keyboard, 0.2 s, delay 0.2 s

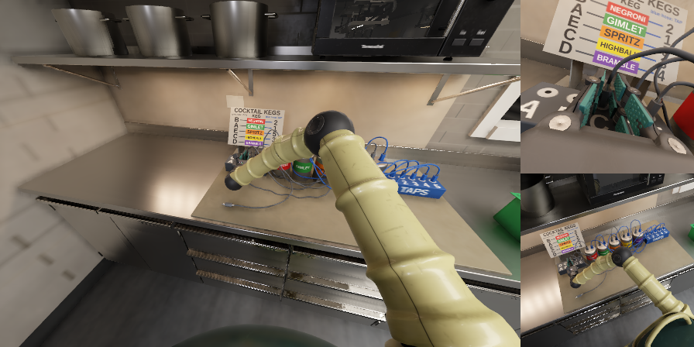R -72 497 844, 20 -2 98, 98 2 -20, 18. Base. Camera 603, 0 59 80, 100 0 0

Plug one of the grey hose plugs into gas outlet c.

> r3 s1 x18
